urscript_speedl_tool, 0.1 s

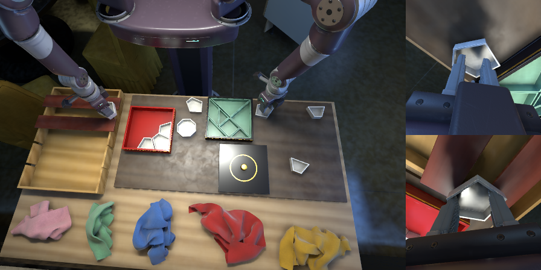R -420 755 390, 0 100 0, -66 0 75, 48. L 240 790 407, 0 100 0, -86 0 -51, 27. Base. Camera 1645, -3 94 34, 100 3 0

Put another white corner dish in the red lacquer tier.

speedl(in_tool([0.000, 0.000, 0.000, 0.00, 0.00, 0.00]), a=5) # right
rq_move(108) # right
speedl(in_tool([-0.006, -0.005, 0.060, 0.00, 0.00, 0.00]), a=5) # left
rq_move(182) # left
set_base([0.000, 0.000, 0.00])
